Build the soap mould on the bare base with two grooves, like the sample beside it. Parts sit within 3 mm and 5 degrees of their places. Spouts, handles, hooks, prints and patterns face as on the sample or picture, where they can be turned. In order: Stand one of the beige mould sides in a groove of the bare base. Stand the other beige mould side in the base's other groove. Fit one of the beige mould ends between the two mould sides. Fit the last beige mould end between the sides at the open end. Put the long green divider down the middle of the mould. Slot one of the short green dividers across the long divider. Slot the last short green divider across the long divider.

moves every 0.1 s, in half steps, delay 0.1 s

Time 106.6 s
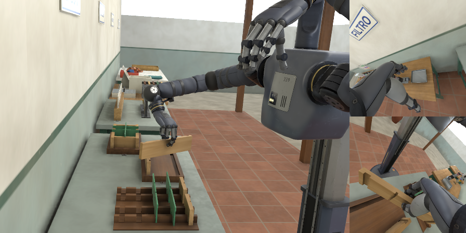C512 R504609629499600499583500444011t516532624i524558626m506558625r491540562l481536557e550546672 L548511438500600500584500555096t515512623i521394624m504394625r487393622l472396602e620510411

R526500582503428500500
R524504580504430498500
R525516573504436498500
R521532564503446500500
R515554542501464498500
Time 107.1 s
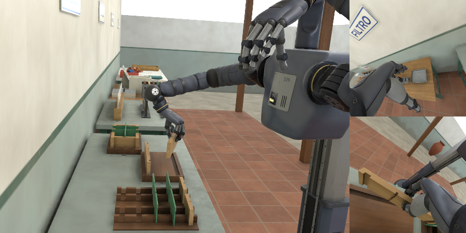C512 R510612647499600500600500497011t516532624i524558626m506558625r491540562l481536557e553542674 L548511438500600500584500555096t515512623i521394624m504394625r487393622l472396602e620510411

R507566522501482498500e491518492
R501558508
R499540502502498501500
R501520498
hold
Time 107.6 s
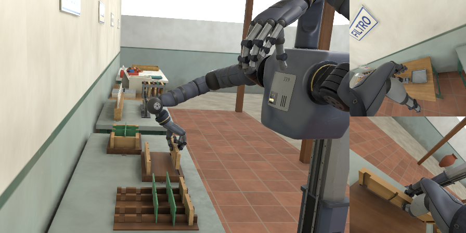C512 R511626652500600500599500510011t515532624i524558626m506558625r491540562l481536557e552547672 L547511438500600500584500555096t515512623i521394624m504394625r487393622l472396602e620510411

hold
hold
hold
R501504498503500500500
R502508497504500498500
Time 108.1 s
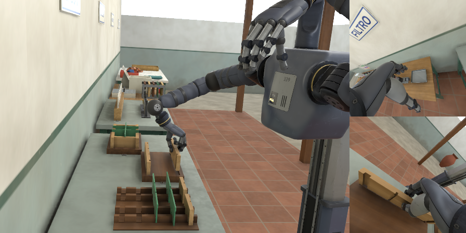C512 R511626652500600500599500510011t515532624i524558626m506558625r491540562l481536557e552547672 L548511438500600500584500555096t515512623i521394624m504394625r487393622l472396602e620510411

R502510497505500496500
R502510497506498499500
R502506497503498500500
R501500498501500498500
R500498500
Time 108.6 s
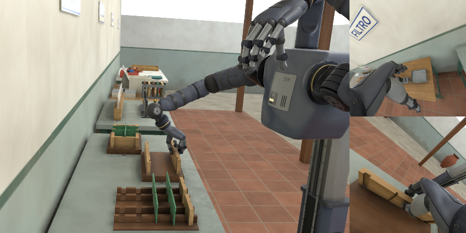C512 R511629651502600504599498511011t515532624i524558626m506558625r491540562l481536557e550550671 L548511438500600500584500555096t515512623i521394624m504394625r487393622l472396602e620510411

hold
hold
R501500498
R501502498
R500508500
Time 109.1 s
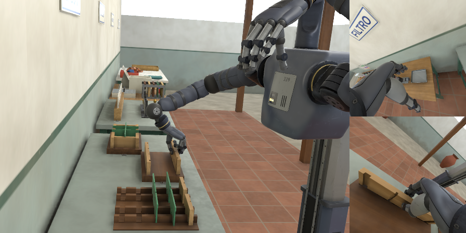C512 R511629651502600504599498511011t515532624i524558626m506558625r491540562l481536557e550550671 L548511438500600500584500555096t515512623i521394624m504394625r487393622l472396602e620510411

R500514500
R500516500
R500512500
hold
R500500500
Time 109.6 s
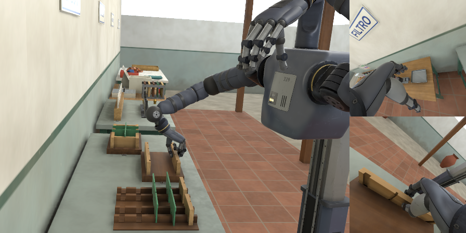C512 R511632651502600504599497511011t516532624i524558626m506558625r491540562l481536557e550552670 L548511438500600500584500555096t515512623i521394624m504394625r487393622l472396602e620510411

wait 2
Rt501509497i499495498m500496498l499500500
Rt499500500i500499500m500499500l500500501
R500498500t500499500i500502500m500501500l501500500
R500494500t500498500i500503500m500503500l501500500
R500482500t500497500i500504500m500504500
R501466498t500493500i500510500m500508500r500500501l500501501
R502446497500504500500t500491500i500513499m500511500r500500502l499502502
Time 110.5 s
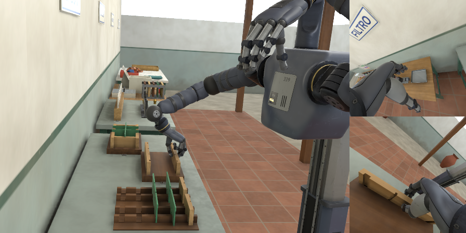C512 R511629651502600504599498511019t515528624i524562626m506562625r491540562l480536557e550550671 L548511438500600500584500555096t515512623i521394624m504394625r487393622l472396602e620510411

R502434490500510500500t500494500i499509499m500509500r499500503
R503448468500526500500
R504472445500544500500i500501500m500502500r500500502l500501501
R507492424497560500500
R507500410497574500500
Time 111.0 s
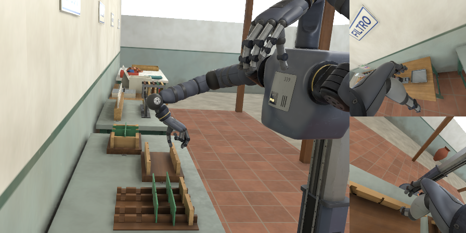C512 R513617640502600503598498479037t515521624i524573625m506573625r490540565l479539559e552546672 L548511438500600500584500555096t515512623i521394624m504394625r487393622l472396602e620510411

R509500404499580502500
R510500402499580502500
R510500402499580502500
R510500402499580502500
R509500404498582503500
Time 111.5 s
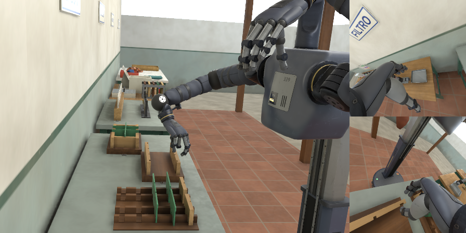C512 R515617613503600502558500418037t515521624i524573625m506573625r490540566l479539560e555544674 L548511438500600500584500555096t515512623i521394624m504394625r487393622l472396602e620510411

R509502404498580503500
R510502409498576503500
R508502415499570502500
R506500421499564502500
R507500427498558503500
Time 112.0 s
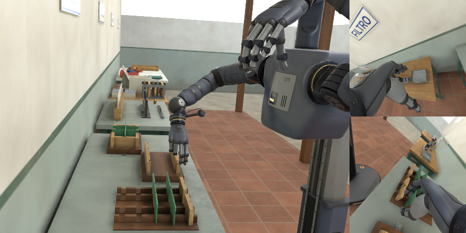C512 R517618591503600500499500400037t515521624i524573625m506573625r490540566l479539560e557544675 L548511438500600500584500555096t515512623i521394624m504394625r487393622l472396602e620510411

R508500430498554503500
R510500426499556502500e504582473
R508500422502562501500e515622454
R506500419502570501500e519646428
R506500411500576503500
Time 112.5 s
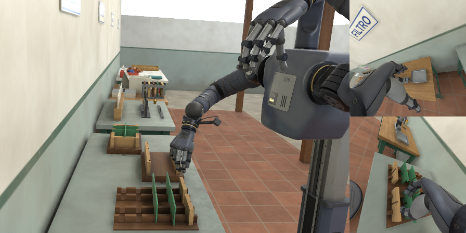C512 R519618569501600499441500419037t515521624i524573625m506573625r490540566l479539560e558569665 L548511438500600500584500555096t515512623i521394624m504394625r487393622l472396602e620510411

R506502404502580501500
R505500401502582501500
R507508405502578501500
R510526419503566500500
R508540440503550500500e521540393
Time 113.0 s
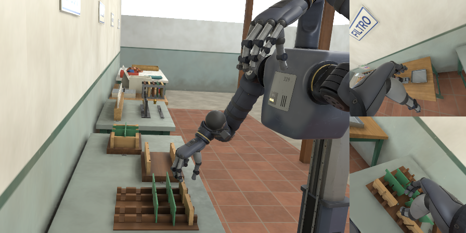C512 R521619546500600499404500472037t515521624i524573625m506573625r490540566l479539560e565602623 L548511438500600500584500555096t515512623i521394624m504394625r487393622l472396602e620510411

R505542469502526501500
R502534490502510501500
R500518500
R500506500
hold
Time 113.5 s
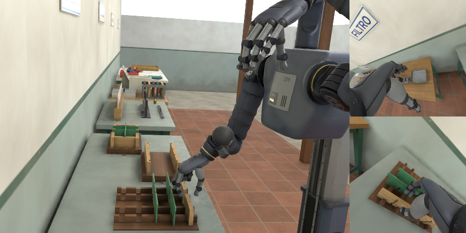C512 R521627540500600500400500490037t515521624i524573625m506573625r490540566l479539560e567604616 L548511438500600500584500555096t515512623i521394624m504394625r487393622l472396602e620510411

hold
R500508500t500506500i500495500m500495500
R500516500
R500526500t500505500i500495500m500495500
R500532500t500504500i500495500m500495500
